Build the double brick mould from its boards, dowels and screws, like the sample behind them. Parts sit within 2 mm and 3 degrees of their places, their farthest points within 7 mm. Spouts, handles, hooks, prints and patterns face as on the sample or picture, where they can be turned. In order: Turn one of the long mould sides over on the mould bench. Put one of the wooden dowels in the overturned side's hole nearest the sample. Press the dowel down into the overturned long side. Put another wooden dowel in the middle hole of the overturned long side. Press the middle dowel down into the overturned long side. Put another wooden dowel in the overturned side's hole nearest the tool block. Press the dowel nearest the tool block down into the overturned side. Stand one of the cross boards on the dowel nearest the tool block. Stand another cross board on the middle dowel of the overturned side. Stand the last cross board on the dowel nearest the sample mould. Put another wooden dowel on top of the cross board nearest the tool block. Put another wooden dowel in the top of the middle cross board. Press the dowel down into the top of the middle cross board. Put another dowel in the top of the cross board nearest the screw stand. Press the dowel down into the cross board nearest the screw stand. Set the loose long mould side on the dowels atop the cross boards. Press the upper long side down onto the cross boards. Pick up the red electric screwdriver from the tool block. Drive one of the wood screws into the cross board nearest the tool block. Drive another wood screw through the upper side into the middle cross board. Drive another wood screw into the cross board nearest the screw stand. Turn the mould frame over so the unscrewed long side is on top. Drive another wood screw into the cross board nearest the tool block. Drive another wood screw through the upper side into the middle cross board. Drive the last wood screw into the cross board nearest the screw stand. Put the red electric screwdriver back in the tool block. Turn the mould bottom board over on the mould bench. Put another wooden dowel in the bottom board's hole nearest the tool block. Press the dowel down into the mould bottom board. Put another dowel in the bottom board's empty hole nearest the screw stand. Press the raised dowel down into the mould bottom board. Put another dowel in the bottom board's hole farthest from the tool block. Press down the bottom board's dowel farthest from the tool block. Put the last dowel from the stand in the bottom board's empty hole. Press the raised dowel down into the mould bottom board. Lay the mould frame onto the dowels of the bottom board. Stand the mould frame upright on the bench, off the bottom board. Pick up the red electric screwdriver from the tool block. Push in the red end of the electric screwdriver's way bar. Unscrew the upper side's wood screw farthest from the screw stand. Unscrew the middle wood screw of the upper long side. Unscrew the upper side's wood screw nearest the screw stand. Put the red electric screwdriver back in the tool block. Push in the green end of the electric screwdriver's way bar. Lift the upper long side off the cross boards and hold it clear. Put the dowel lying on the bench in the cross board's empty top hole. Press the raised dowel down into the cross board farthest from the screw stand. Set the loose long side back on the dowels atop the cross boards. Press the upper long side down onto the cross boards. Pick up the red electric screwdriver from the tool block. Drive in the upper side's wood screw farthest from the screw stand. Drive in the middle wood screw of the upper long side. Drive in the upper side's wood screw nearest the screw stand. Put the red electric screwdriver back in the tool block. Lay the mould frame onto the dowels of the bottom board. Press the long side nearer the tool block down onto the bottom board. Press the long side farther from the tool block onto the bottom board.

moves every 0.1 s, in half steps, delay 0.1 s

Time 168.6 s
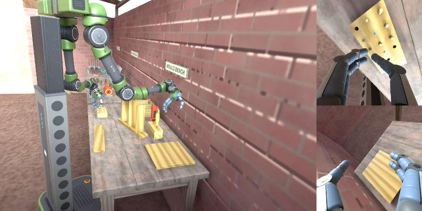C519 R530608557484558420416535541094t500444645i512555647m488555647e450588565 L367669710500600500595500468008t500513645i512488647m488488647e339599632

hold
L500500498
L502500498
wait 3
L500502500500498500500
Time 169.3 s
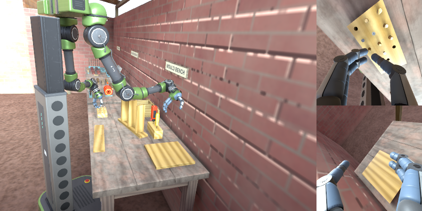C519 R530608557484558420416535541094t500444645i512555647m488555647e450588565 L367670710500600500595500468008t500513645i512488647m488488647e339599632

L500506502
L500512500
L500516500
L498516500
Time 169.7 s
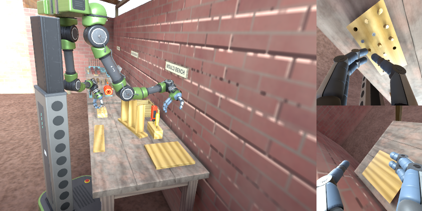C519 R530608557484558420416535541094t500444645i512555647m488555647e450588565 L367671710500600499595500468008t500513645i512488647m488488647e339599632

L498514500
L498512498
L500508498
hold
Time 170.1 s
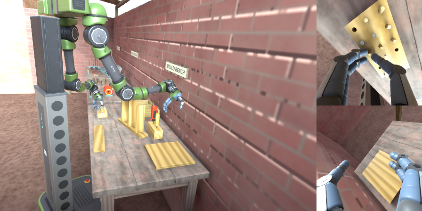C519 R530608557484558420416535541094t500444645i512555647m488555647e450588565 L367674710500600499595500468008t500513645i512488647m488488647e339599633

hold
L498500500
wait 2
Lt500496500i500504500m500504500
Li500505500m500505500
Lt500495500i500505500m500505500
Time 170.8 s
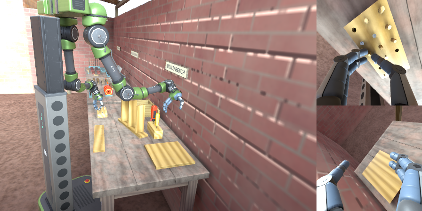C519 R530608557484558420416535541094t500444645i512555647m488555647e450588565 L367674710500600500595500468007t500513645i512489647m488489647e339599633

L500500498t500499500i500501500m500502499
Li500501499
hold
hold
